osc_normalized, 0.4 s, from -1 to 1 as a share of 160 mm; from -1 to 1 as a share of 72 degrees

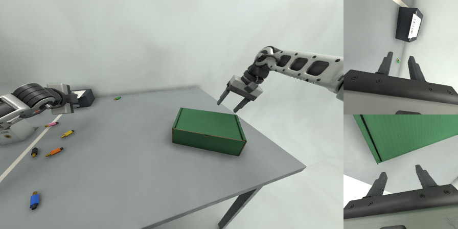R 624 -73 98, 10 35 -93, -6 94 34, 70. L 439 597 108, 71 52 -47, 43 22 88, 38. Base. Head 18 34. Camera 124 27 347, 79 26 -55, 31 -95 0

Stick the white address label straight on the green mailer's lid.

[0.000, 0.000, 0.000, 0.000, 0.000, 0.000, -0.28, 0.043, 0.476, -0.051, 0.026, -0.105, 0.019, 0.30, 0.000, 0.000, 0.000, 0.000, 0.000]
